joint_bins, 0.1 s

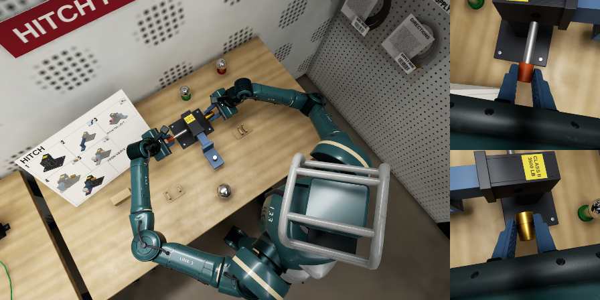R joints 48 40 -40 103 -112 76 -36, 537 -137 113, 37 49 -79, 92 -26 28, 26. L joints 83 27 -86 68 -71 63 -75, 588 48 109, 8 -58 -81, -93 26 -27, 21. Torso joints 405. Base. Camera 174 214 1179, 20 -25 -95, -76 -65 1

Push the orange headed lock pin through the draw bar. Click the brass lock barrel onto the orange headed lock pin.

128 128 128 128 128 128 128 35 128 127 128 128 127 127 129 23 128 128 128 128
